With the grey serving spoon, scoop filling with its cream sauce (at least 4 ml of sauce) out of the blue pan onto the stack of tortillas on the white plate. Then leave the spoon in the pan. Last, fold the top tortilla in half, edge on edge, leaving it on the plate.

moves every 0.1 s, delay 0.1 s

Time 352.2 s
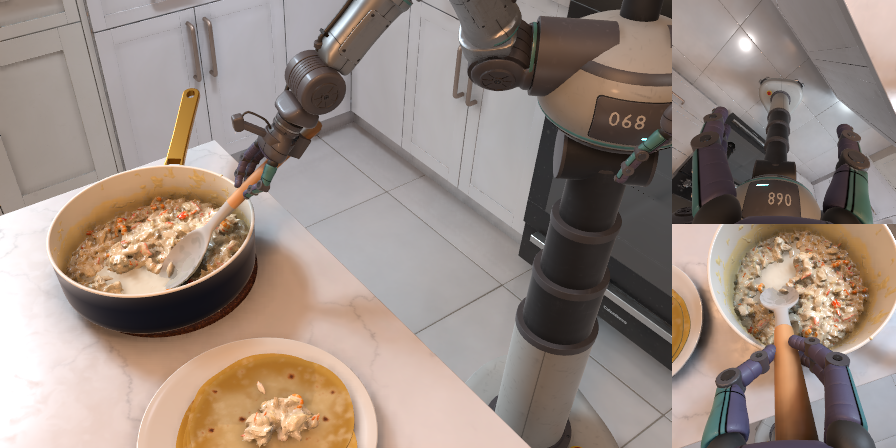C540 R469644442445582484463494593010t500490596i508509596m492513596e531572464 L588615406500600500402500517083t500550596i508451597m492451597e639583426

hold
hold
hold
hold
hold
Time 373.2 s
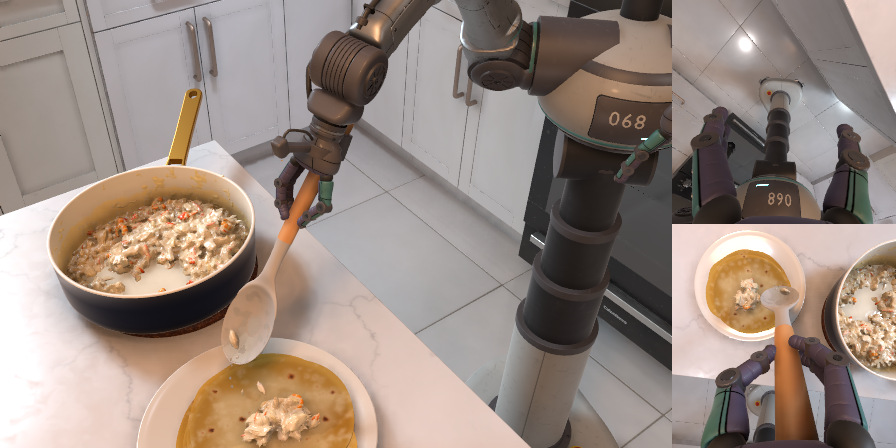C540 R488626406464589471428494569010t500490595i508509596m492513596e536571460 L588615406500600500402500517083t500550596i508451597m492451597e639583426

R491492526493514508500
R488494527494514507500
R484497530495513506500
R481500533496511506500
R478505537497508505500
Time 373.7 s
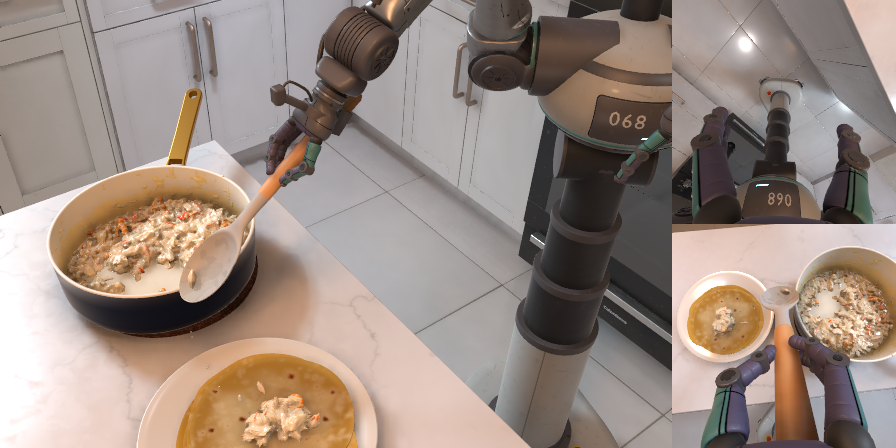C540 R482622421445579471448495585010t500490595i508509596m492513596e545566466 L588615406500600500402500517083t500550596i508451597m492451597e639583426

R476511539497506504500
R478519537498504503500
R483526531499502503500
R489533522500501502500
R494536515
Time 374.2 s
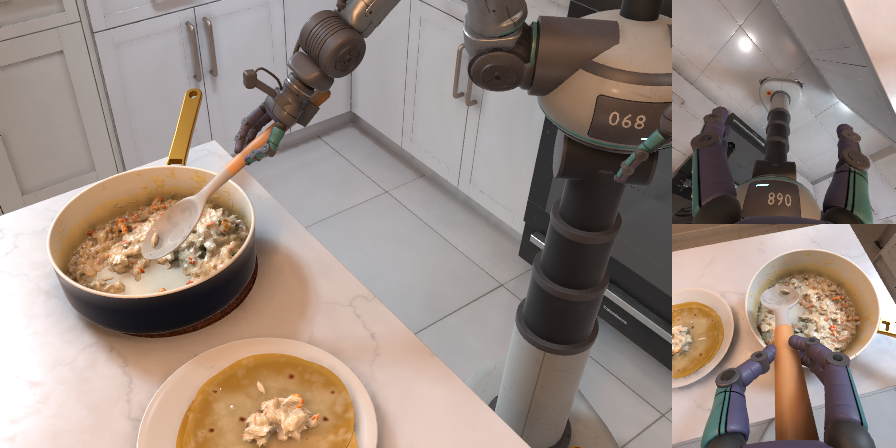C540 R470630440437573473457496590010t500490595i508509596m492513596e538566471 L588615406500600500402500517083t500550596i508451597m492451597e639583426

R498533508
R500529504e487513486
R500524502
R500519501
R500513500
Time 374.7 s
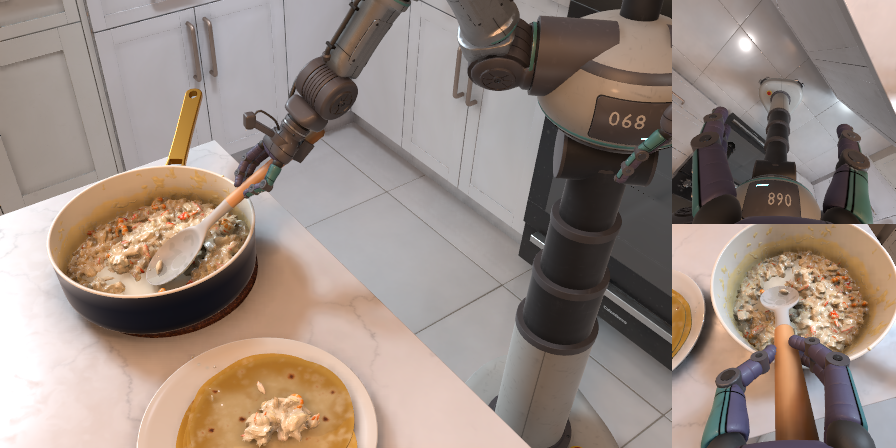C540 R468647445436573474458496591010t500490595i508509596m492513596e529573466 L588615406500600500402500517083t500550596i508451597m492451597e639583426

R500508500
hold
R500501500
hold
hold
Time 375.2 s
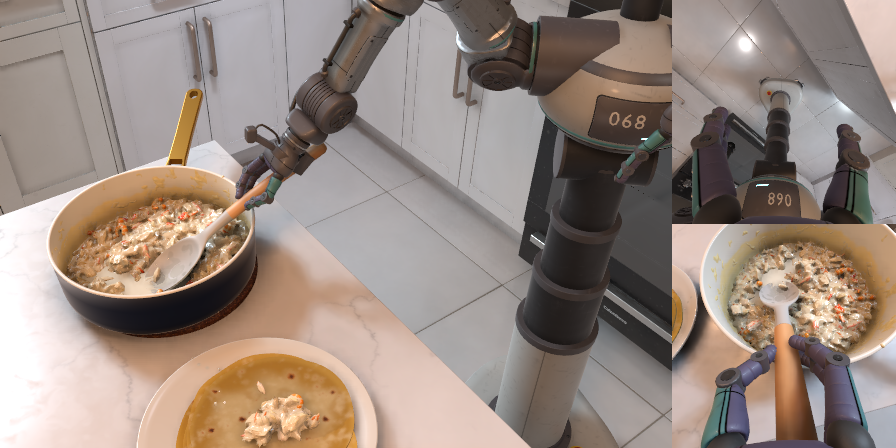C540 R468652445436572474458496591010t500490595i508509596m492513596e527575464 L588615406500600500402500517083t500550596i508451597m492451597e639583426

Rt500522487i500484492m500478489
Rt500518490i500487494m500482491
hold
Rm500481491
hold
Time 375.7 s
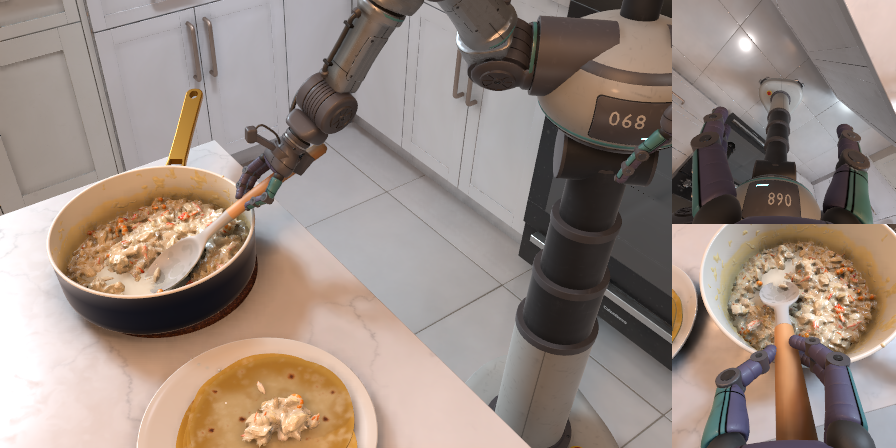C540 R468652445436572474458496591010t500490595i508509596m492513596e527575463 L588615406500600500402500517083t500550596i508451597m492451597e639583426

hold
hold
hold
hold
hold
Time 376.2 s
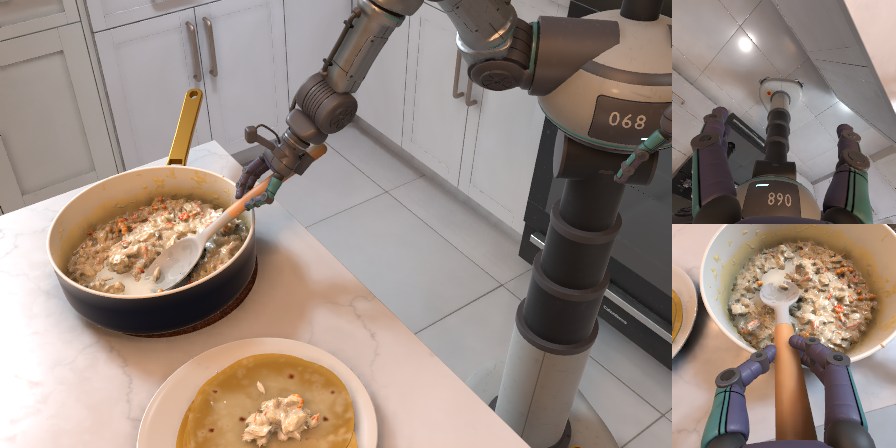C540 R468652445436573474458496591010t500490595i508509596m492513596e527575464 L588615406500600500402500517083t500550596i508451597m492451597e639583426

hold
hold
hold
hold
hold
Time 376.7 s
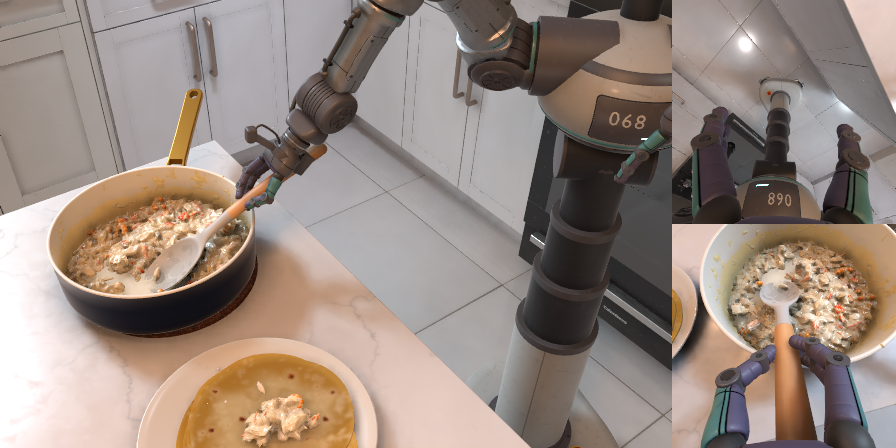C540 R468652445436573474458496591010t500490595i508509596m492513596e527575464 L588615406500600500402500517083t500550596i508451597m492451597e639583426

hold
hold
hold
hold
hold
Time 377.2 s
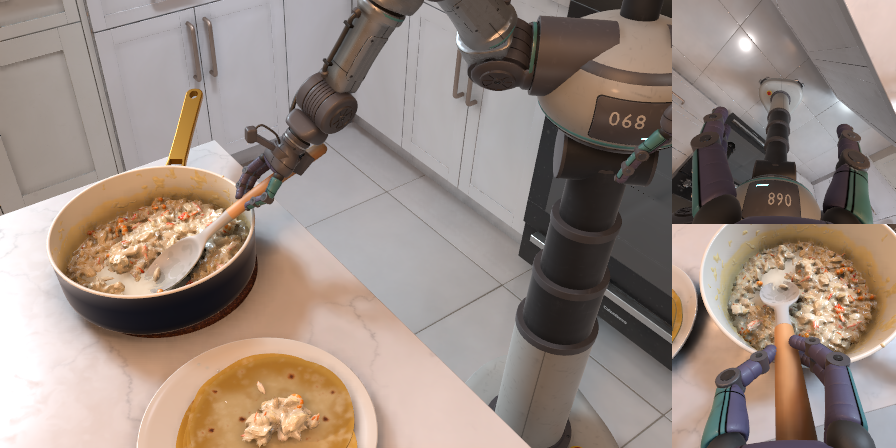C540 R468652445436573474458496591010t500490595i508509596m492513596e527575464 L588615406500600500402500517083t500550596i508451597m492451597e639583426

hold
hold
hold
hold
hold
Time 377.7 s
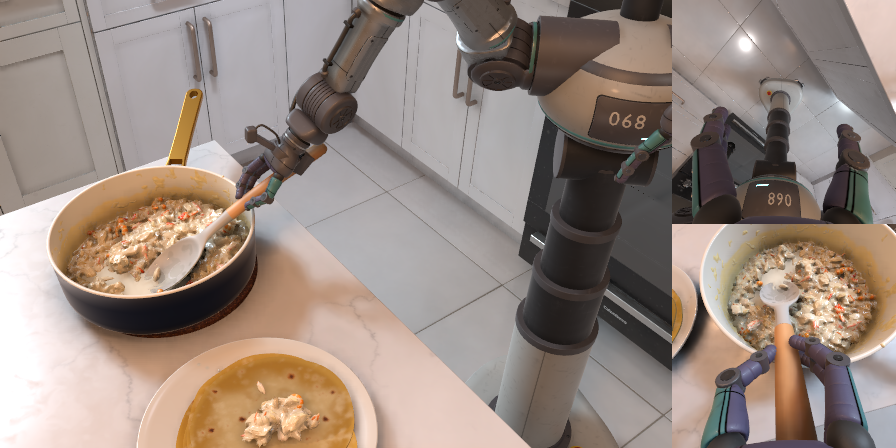C540 R468652445436573474458496591010t500490595i508509596m492513596e527575464 L588615406500600500402500517083t500550596i508451597m492451597e639583426

hold
hold
hold
hold
hold
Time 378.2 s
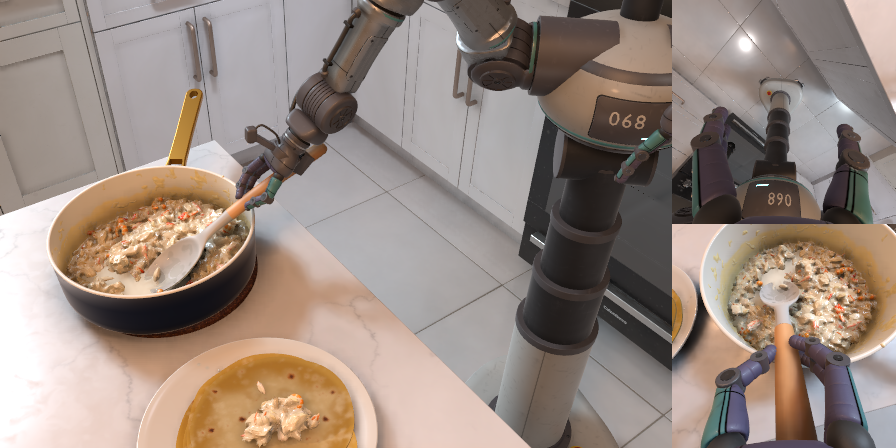C540 R468652445436573474458496591010t500490595i508509596m492513596e527575464 L588615406500600500402500517083t500550596i508451597m492451597e639583426

hold
hold
hold
hold
hold
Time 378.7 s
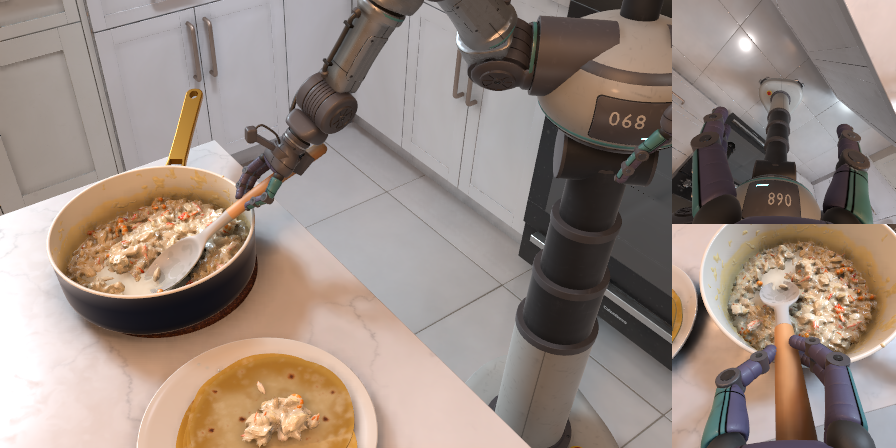C540 R468652445436573474458496591010t500490595i508509596m492513596e527575464 L588615406500600500402500517083t500550596i508451597m492451597e639583426

R499501498499500501500
R497502497499500502500
R495503495498500503500
R494504494498500504500
R495504495498500504500
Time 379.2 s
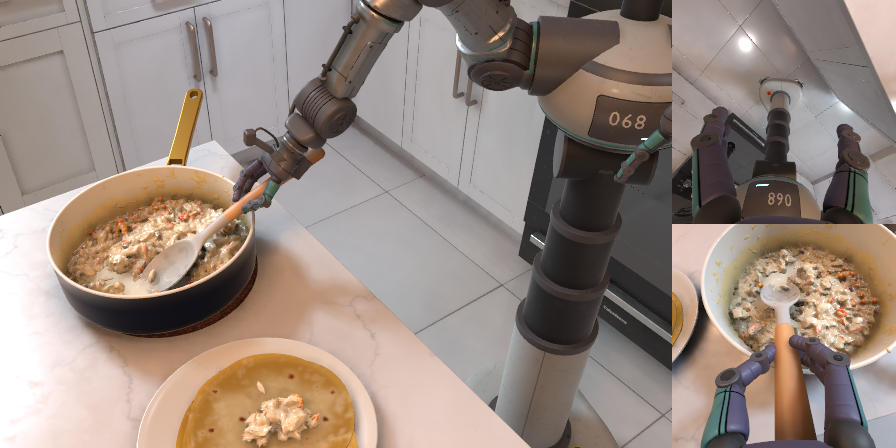C540 R467652443434570472458496591011t500490595i508509596m492513596e526577462 L588615406500600500402500517083t500550596i508451597m492451597e639583426

R496503497498500503500
hold
hold
hold
hold
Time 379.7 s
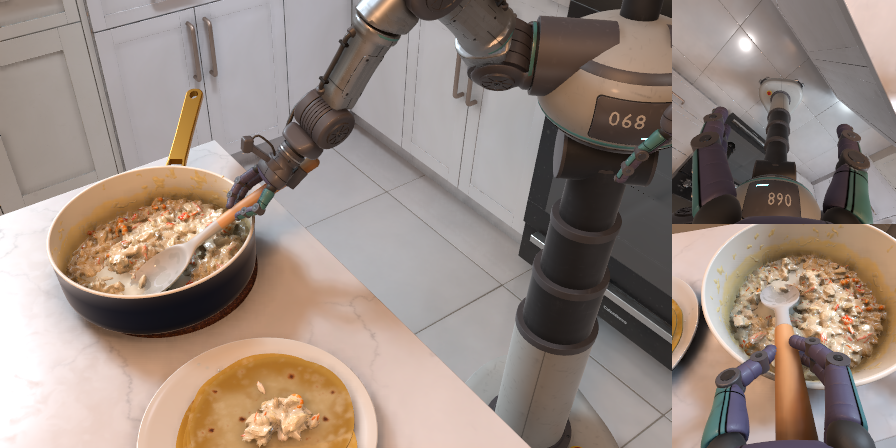C540 R465654442431566471458497591010t500490595i508509596m492513596e525579459 L588615406500600500402500517083t500550596i508451597m492451597e639583426

R500500500
hold
hold
R502503500499500503500
R503506501497500506500
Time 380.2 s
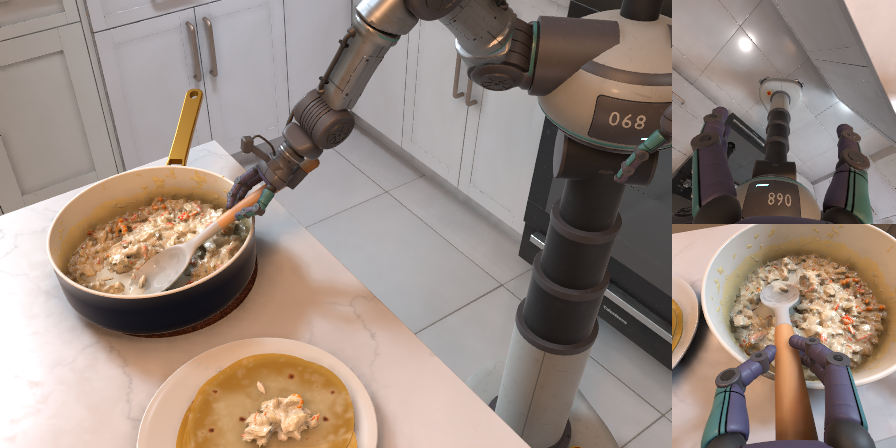C540 R465654442431566471458497591010t500490595i508509596m492513596e525579459 L588615406500600500402500517083t500550596i508451597m492451597e639583426

R504504502496500508500
R506500502495500509500
R506498502496500508500
R504498502497500506500
hold
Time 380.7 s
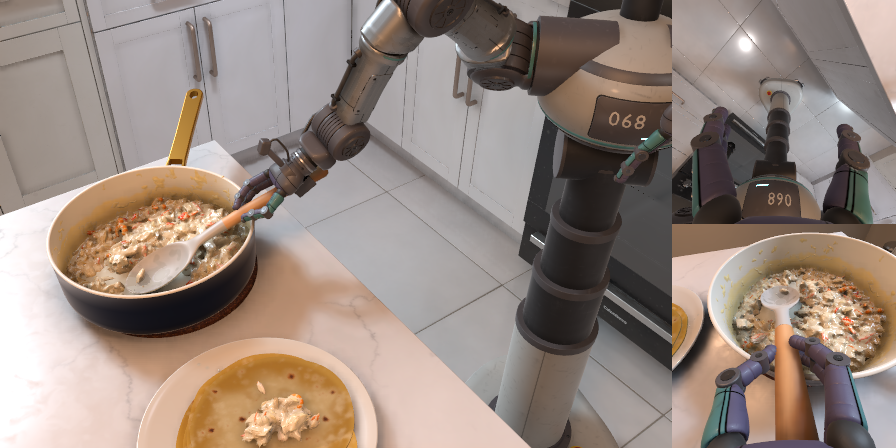C540 R467655443423554467459497591010t500490595i508509596m492513596e526582455 L588615406500600500402500517083t500550596i508451597m492451597e639583426

R501500501499500501500
hold
hold
R500499500
hold
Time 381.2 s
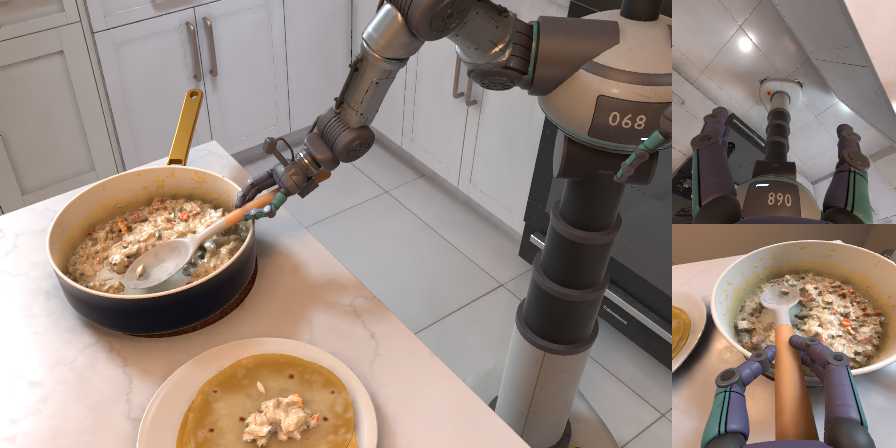C540 R468655443421551466459498591010t500490595i508509596m492513596e526583454 L588615406500600500402500517083t500550596i508451597m492451597e639583426

hold
hold
hold
hold
hold
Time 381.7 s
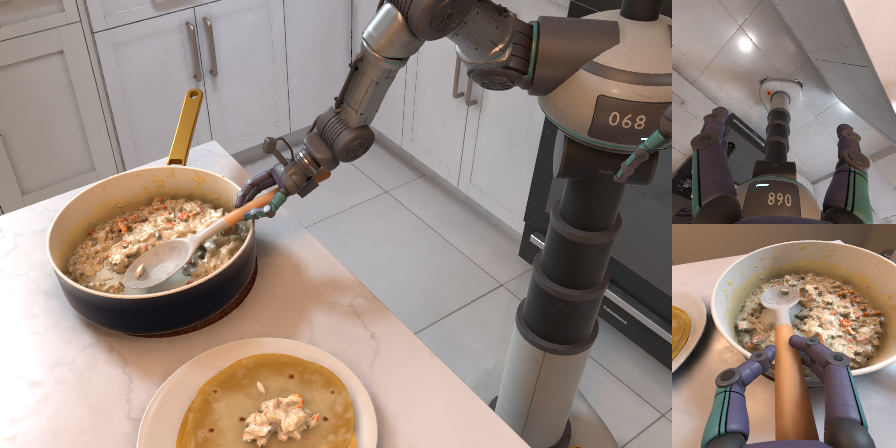C540 R468655443421551466459498591010t500490595i508509596m492513596e526583454 L588615406500600500402500517083t500550596i508451597m492451597e639583426

hold
hold
hold
hold
hold
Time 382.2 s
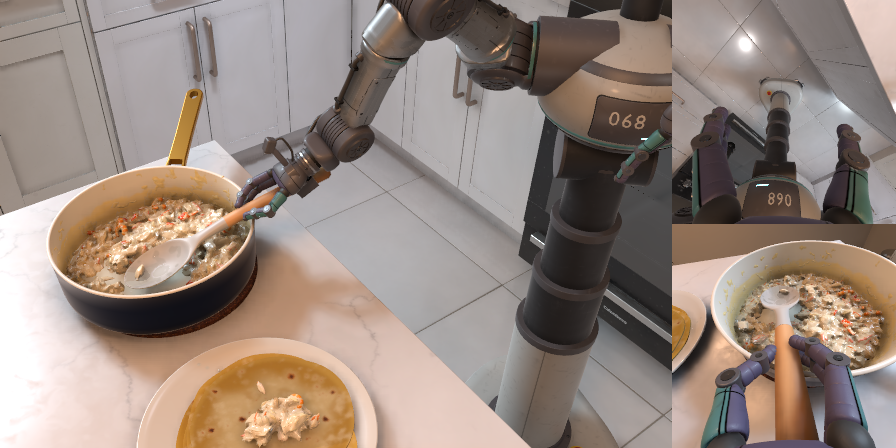C540 R468655443421551466459498591010t500490595i508509596m492513596e526583454 L588615406500600500402500517083t500550596i508451597m492451597e639583426

hold
hold
R500494500501501498500
R501487499503501495500
R502477498504502491500
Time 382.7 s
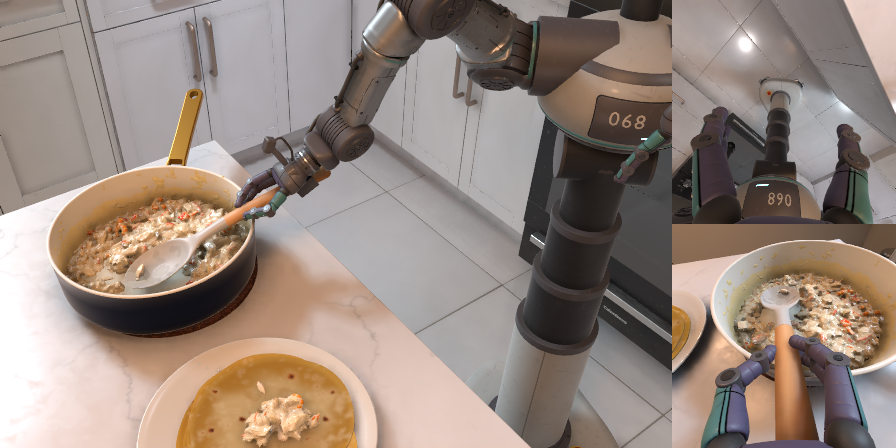C540 R468654443422552467460498591010t500490595i508509596m492513596e526582455 L588615406500600500402500517083t500550596i508451597m492451597e639583426

R502469498506503488500t500519490m500479489
R502467498507504486500t500521488i500484493m500477488
R501468498507504485500t500524485i500482491m500476486
R498475498507502484500t500525484i500481490m500475485
R494482499508501483500
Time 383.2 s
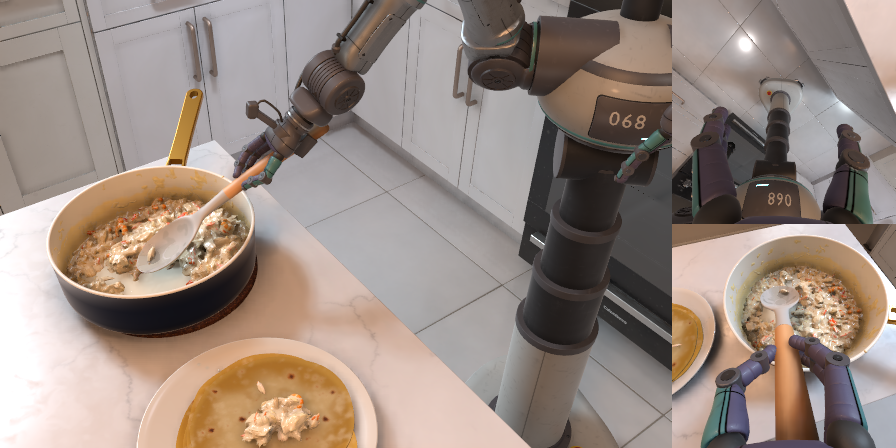C540 R469639442434572477464496593010t500490595i508509596m492513596e535570465 L588615406500600500402500517083t500550596i508451597m492451597e639583426

R492487499508501483500
R492490499507500484500e481506511
R493495500506500486500
R493500500505500489500
R495506499503500493500
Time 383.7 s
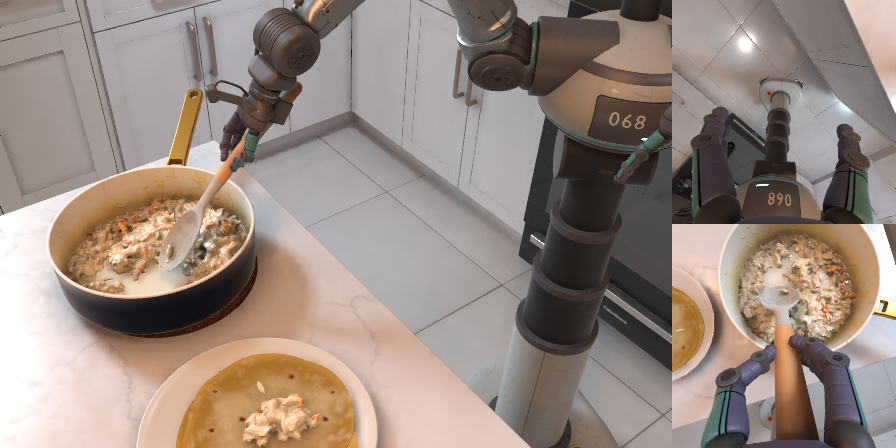C540 R465633441458590489463494593010t500490595i508509596m492513596e527571471 L588615406500600500402500517083t500550596i508451597m492451597e639583426

R497511499502500496500
R499511500501500498500
R500508500
R499505498
R497503497499500502500
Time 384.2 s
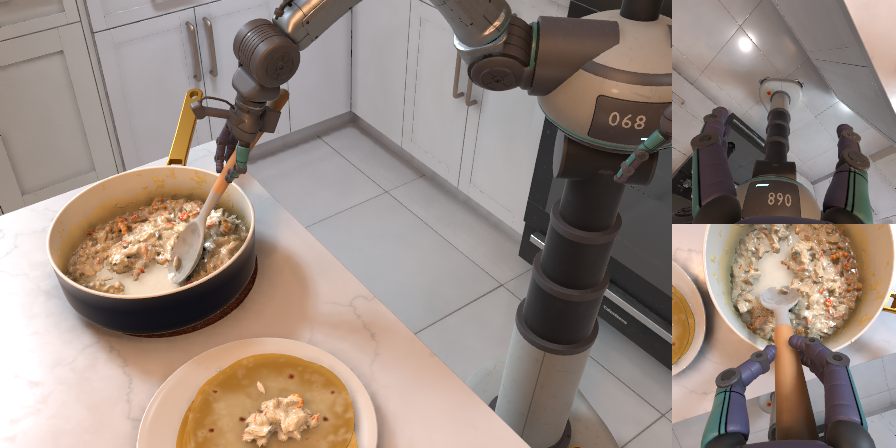C540 R463637441465593492463494593010t500490595i508509596m492513596e523575470 L588615406500600500402500517083t500550596i508451597m492451597e639583426

R495505496498500504500
R495508495497500506500
R498511495496500509500
R501515496495500512500
R505518498494500514500
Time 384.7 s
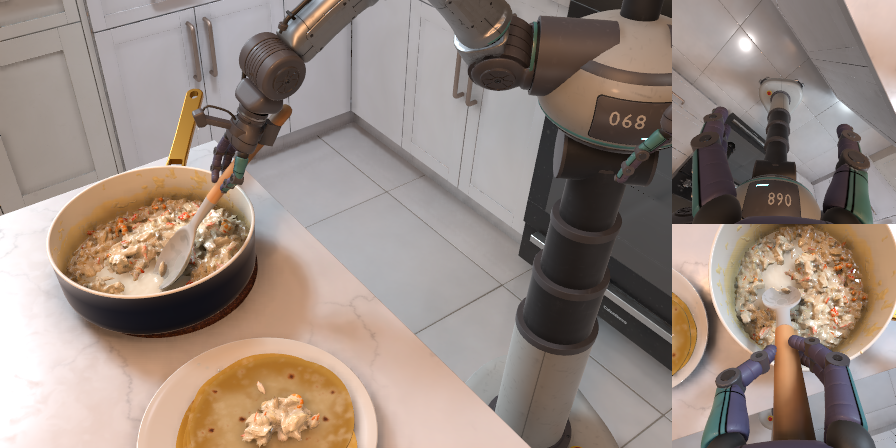C540 R462640439456589488463495593010t500490595i508509596m492513596e523575467 L588615406500600500402500517083t500550596i508451597m492451597e639583426

R508521500493500516500
R509523502492500517500
R509523502492500517500
R507519501494500514500
R505513500495499511500
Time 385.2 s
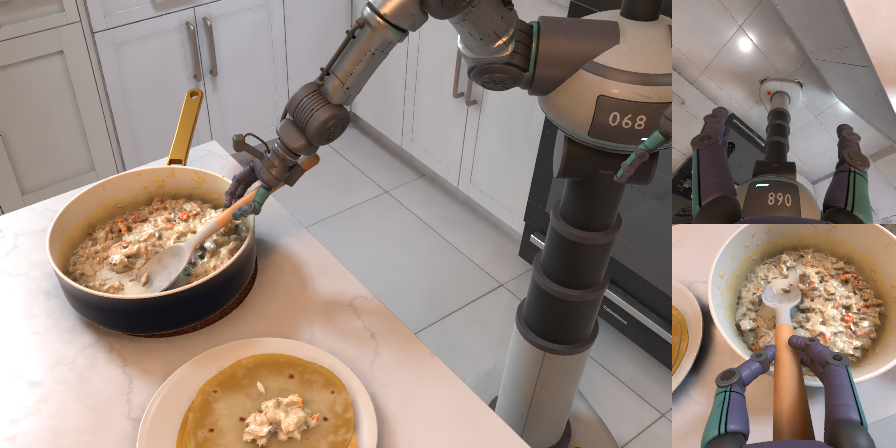C540 R466652439432570478465496594010t500490595i508509596m492513596e529579456 L588615406500600500402500517083t500550596i508451597m492451597e639583426

R505505501495499510500
R506499503495500511500e509509485
R507496503495500511500
R506496502496500509500
R503497501498500506500
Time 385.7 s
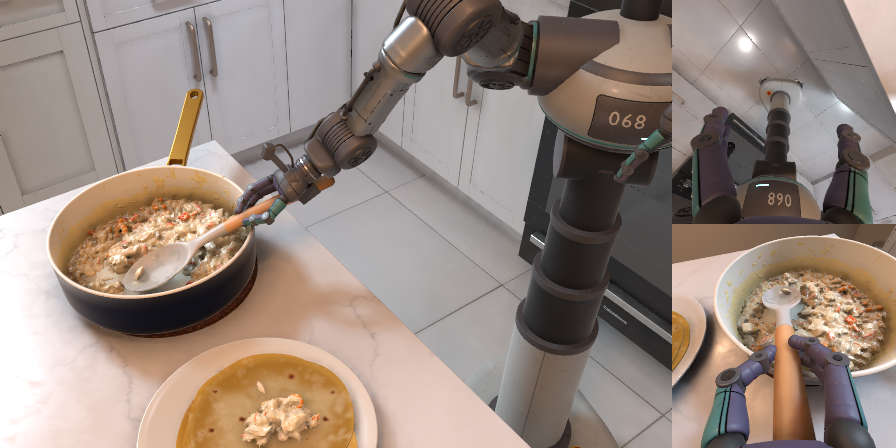C540 R469654439420552471465498594010t500490595i508509596m492513596e533585447 L588615406500600500402500517083t500550596i508451597m492451597e639583426

L500500501
hold
hold
hold
hold
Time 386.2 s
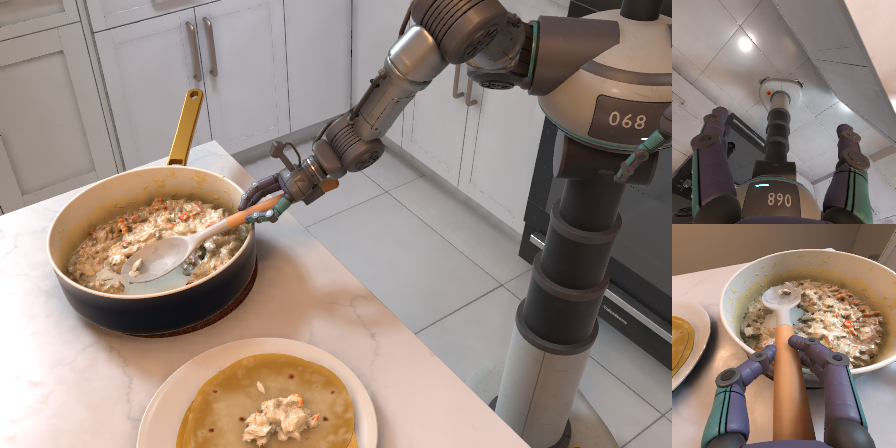C540 R469653440417547471465498594010t500490595i508509596m492513596e534586446 L588615406500600500402500517083t500550596i508451597m492451597e639583426

hold
hold
hold
hold
hold
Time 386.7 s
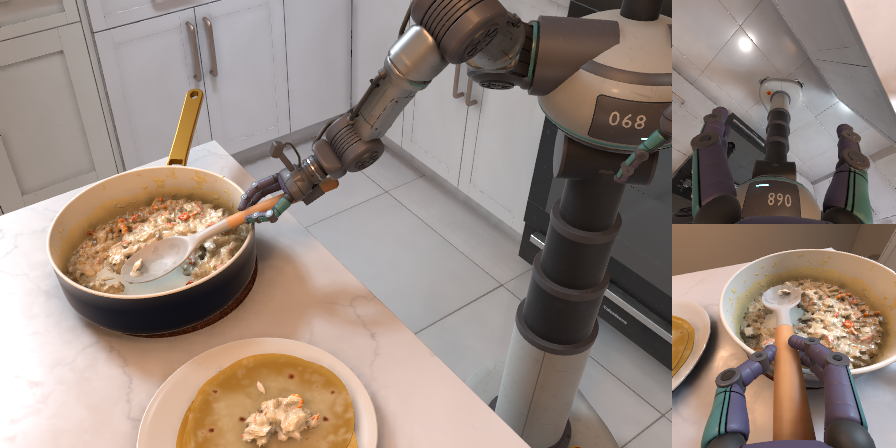C540 R469653440417547471465498594010t500490595i508509596m492513596e534586446 L588615406500600500402500517083t500550596i508451597m492451597e639583426

hold
hold
hold
hold
hold
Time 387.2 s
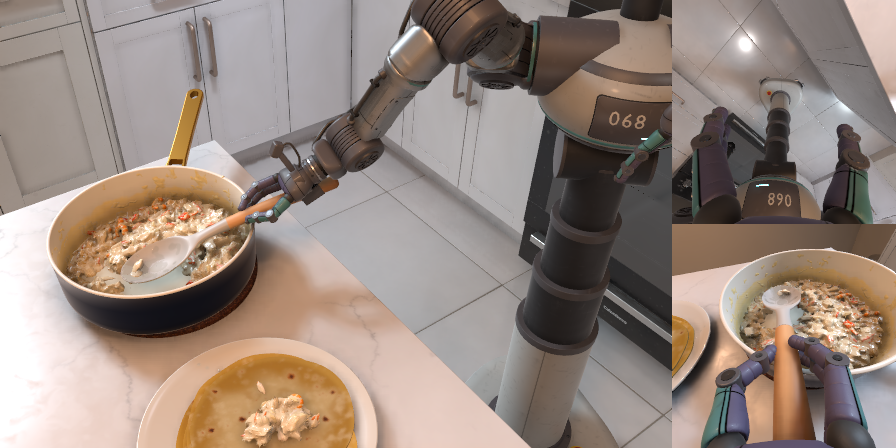C540 R469653440417547471465498594010t500490595i508509596m492513596e534586446 L588615406500600500402500517083t500550596i508451597m492451597e639583426

hold
hold
hold
hold
hold
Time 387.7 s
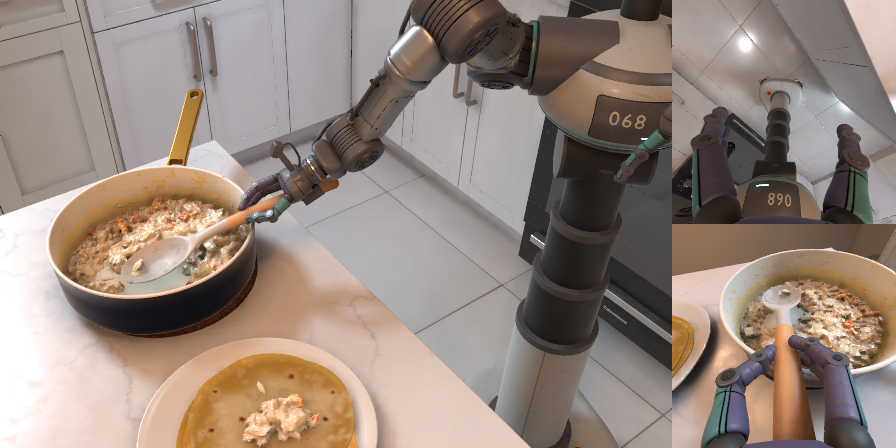C540 R469653440417547471465498594010t500490595i508509596m492513596e534586446 L588615406500600500402500517083t500550596i508451597m492451597e639583426

hold
R500498502500499499500
R499493509502496494500
R500488515505494489500
R502486514507495486500
